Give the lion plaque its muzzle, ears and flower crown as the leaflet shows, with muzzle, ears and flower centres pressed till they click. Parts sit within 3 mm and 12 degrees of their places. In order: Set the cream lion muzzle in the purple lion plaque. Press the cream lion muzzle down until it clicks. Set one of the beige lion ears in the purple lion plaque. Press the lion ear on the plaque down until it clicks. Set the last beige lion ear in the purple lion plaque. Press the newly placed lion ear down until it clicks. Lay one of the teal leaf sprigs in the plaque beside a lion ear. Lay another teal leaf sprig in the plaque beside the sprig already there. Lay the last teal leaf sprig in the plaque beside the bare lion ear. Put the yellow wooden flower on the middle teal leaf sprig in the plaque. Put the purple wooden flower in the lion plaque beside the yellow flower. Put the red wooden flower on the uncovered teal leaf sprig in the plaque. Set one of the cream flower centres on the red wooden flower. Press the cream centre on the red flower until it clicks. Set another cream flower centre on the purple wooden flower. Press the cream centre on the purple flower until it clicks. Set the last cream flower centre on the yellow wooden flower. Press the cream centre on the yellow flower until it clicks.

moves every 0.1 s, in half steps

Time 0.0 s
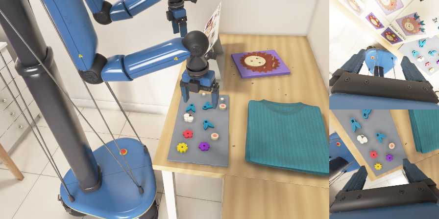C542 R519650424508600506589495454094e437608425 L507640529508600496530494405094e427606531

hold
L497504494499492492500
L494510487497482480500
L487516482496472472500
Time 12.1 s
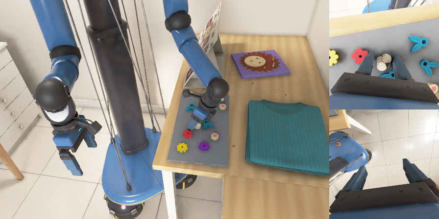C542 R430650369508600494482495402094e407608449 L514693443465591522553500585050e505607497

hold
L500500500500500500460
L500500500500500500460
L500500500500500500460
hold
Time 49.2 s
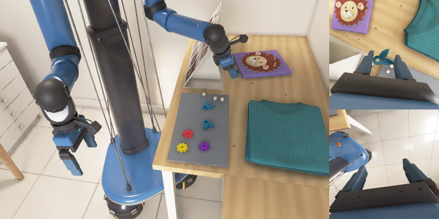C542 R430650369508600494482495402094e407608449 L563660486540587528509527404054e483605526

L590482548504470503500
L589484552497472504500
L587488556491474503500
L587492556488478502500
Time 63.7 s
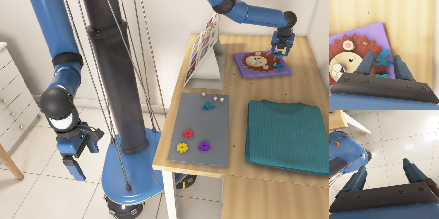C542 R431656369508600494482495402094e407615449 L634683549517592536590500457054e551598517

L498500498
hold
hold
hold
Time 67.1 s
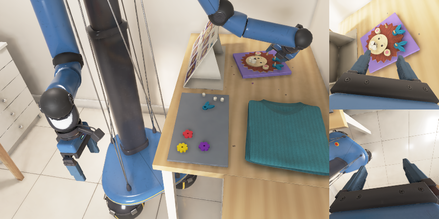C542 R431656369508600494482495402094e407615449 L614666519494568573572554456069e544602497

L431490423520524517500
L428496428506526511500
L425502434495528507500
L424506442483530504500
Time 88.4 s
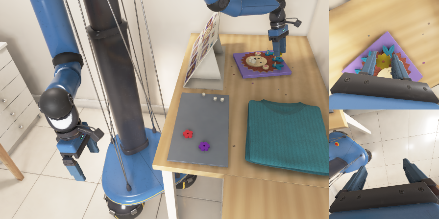C542 R431656369508600494482495402094e407615449 L630678540521594472426497433040e547599528

L511526548494484485500
L504520515
L500512498502500498500
hold
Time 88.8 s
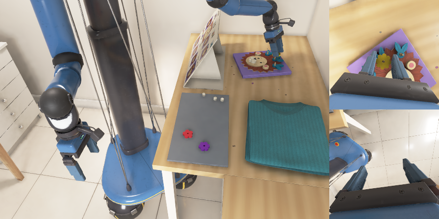C542 R430656369508600494482495402094e407615449 L632682546529591472431500428040e547598532

hold
hold
hold
hold
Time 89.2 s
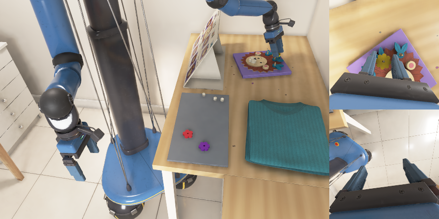C542 R430656369508600494482495402094e407615449 L632682546529591472431500428040e547598532

hold
hold
L498506502
L498512502
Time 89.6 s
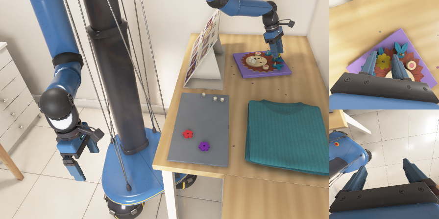C542 R430656369508600494482495402094e407615449 L631683546529591472431500428040e547598532

L498516502
L498518502
L498522500
L500520500
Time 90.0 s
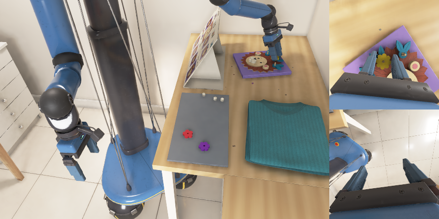C542 R430656369508600494482495402094e407615449 L631688547529591472431500428040e550596533

L500512500
hold
hold
hold
L498506500500500502510
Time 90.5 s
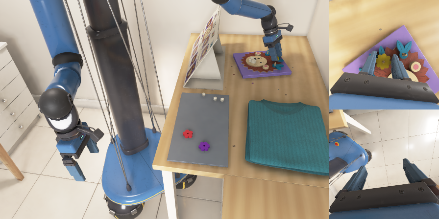C542 R430656369508600494482495402094e407615449 L631688547530591472431500428040e551595534

L498506500500500500508
L498506500500500500500
hold
L502502500
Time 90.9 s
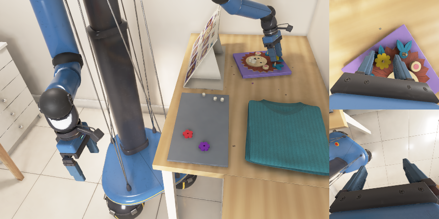C542 R430656369508600494482495402094e407615449 L631689547530591472431500428048e551595534

hold
L502488498
L502462498
L499448482499506504500
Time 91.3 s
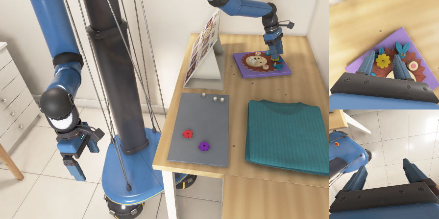C542 R431656369508600494482495402094e407615449 L631683546529591472430500428048e548597533

L495448453500518510500
L490450430504526515500
L482450418507528519500
L473454413509526524500
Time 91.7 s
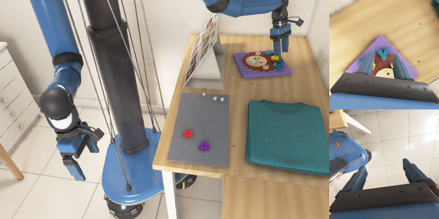C542 R430656369508600494482495402094e407615449 L628672531512595472419493442048e546600525

L467462410510524526500
L461472411512520526500
L457478411512518528500
L455486408514516528500
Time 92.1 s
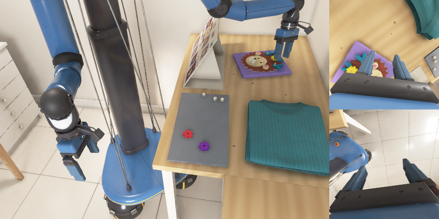C542 R430656369508600494482495402094e407615449 L619666511489598481413481454048e547601516

L455494408517514525500
L453498410517512523500
L451498412517512521500
L448498413516512515500
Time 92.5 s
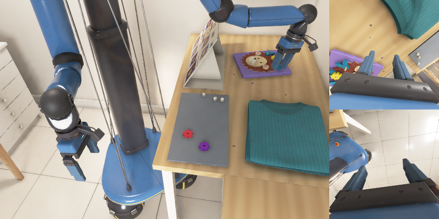C542 R431656369508600494482495402094e407615449 L609666490472596496413473459048e547601505

L446500415515512510500
L444500417511512508500
L441500418505512505500
L439502420500512500500
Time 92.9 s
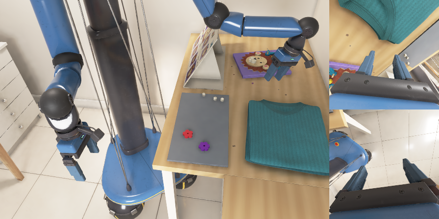C542 R430656369508600494482495402094e407615449 L596666472468595506410472465048e541604496

L435504421497510495500
L430506425493510493500
L428508426489510490500
L428508428485510490500
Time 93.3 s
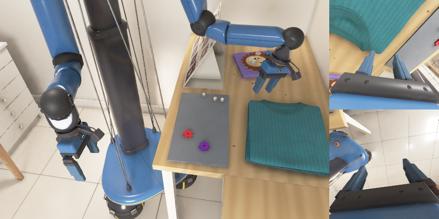C542 R430656369508600494482495402094e407615449 L581668455475597503406477474048e528609493

L423510432484508487500
L423510434484506487500
L423508434486506488500
L421508435486506488500
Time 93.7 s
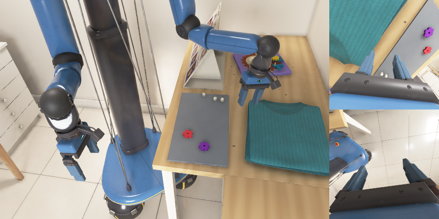C542 R430656369508600494482495402094e407615449 L564670440485599494403484482048e514613497

L420506437486508488500
L420506439488508488500
L418508439490508488500
L418514441492510489500
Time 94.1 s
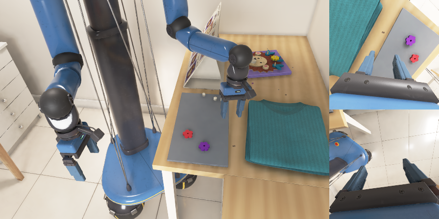C542 R430656369508600494482495402094e407615449 L545671426494599487401493489048e505614501

L418520443492510489500
L421530446491512491500
L425542450491512495500
L434548458493510495500
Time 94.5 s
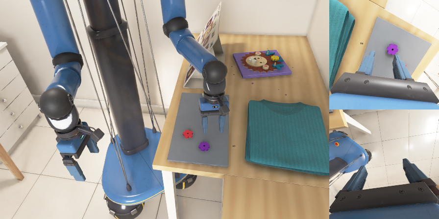C542 R430656369508600494482495402094e407615449 L528679415499598481400499498048e502615502

L448546470494508497500
L466534483496506499500
L487516494
hold
